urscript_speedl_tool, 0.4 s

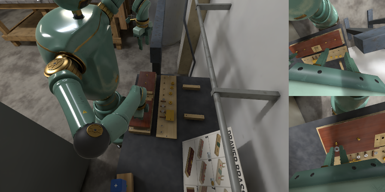R -58 698 353, 1 100 0, 13 0 99, 17. L -30 489 716, 0 100 0, 62 0 79, 50. Base. Camera 811, -5 82 57, 100 6 0

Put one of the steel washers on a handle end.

speedl(in_tool([0.018, -0.001, 0.031, 0.00, 0.00, 0.00]), a=5) # right
rq_move(238) # right
speedl(in_tool([0.000, 0.000, 0.000, 0.00, 0.00, 0.00]), a=5) # left
rq_move(140) # left
set_base([0.000, 0.000, 0.000])
